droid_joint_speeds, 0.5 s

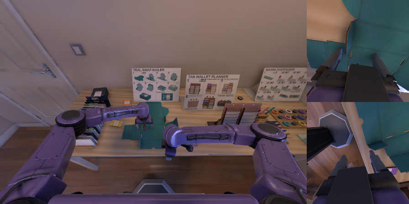R joints 71 43 84 131 -81 -102 40, 313 -87 86, -1 0 -100, 99 -15 -1, 70. L joints 78 22 74 81 -75 -81 86, 511 67 15, 0 0 -100, 1 -100 0, 93. Torso joints 799. Base. Head 0 48. Camera 126 0 714, 67 0 -74, 0 -100 0

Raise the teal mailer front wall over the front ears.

[-0.13, -0.03, -0.06, -0.10, -0.22, 0.11, -0.15, 0.26, 0.00, 0.00, 0.00, 0.00, 0.00, 0.00, 0.00, 0.00, 0.000, 0.000, 0.000, 0.000, 0.00, 0.00]
